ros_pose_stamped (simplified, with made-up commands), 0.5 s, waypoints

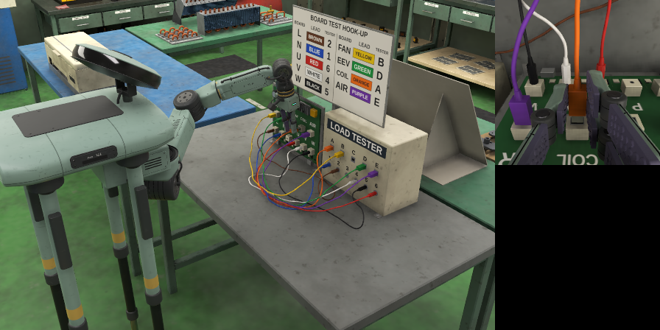R 823 92 1015, 19 -1 -98, 2 100 0, 16. Base. Camera -328 -1395 1900, 47 74 -49, 84 -54 -2
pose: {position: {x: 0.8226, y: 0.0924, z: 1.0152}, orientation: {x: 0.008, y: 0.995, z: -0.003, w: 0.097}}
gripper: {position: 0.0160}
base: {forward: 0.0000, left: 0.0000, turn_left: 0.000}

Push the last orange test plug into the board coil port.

pose: {position: {x: 0.8414, y: 0.0920, z: 1.0152}, orientation: {x: 0.009, y: 0.994, z: -0.003, w: 0.109}}
gripper: {position: 0.0002}
base: {forward: 0.0000, left: 0.0001, turn_left: 0.000}
